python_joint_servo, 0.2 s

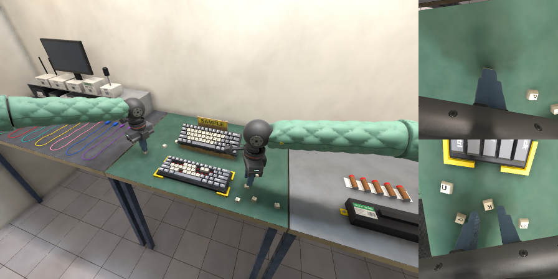R joints 89 37 -99 120 -97 81 -18, 628 -54 48, 0 0 -100, 98 19 0, 28. L joints 99 62 -113 103 90 -74 -79, 752 424 30, 0 0 -100, 87 -49 0, 0. Torso joints 605. Camera 149 17 579, 79 13 -60, 16 -99 0
right.servo_j([1.546, 0.653, -1.733, 2.093, -1.686, 1.422, -0.313])
right.gripper.move(0.028)
left.servo_j([1.719, 1.083, -1.972, 1.803, 1.567, -1.289, -1.378])
left.gripper.move(0.000)
torso.move(0.605)

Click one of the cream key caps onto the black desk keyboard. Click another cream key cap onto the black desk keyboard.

left.servo_j([1.716, 1.086, -1.970, 1.790, 1.569, -1.288, -1.393])
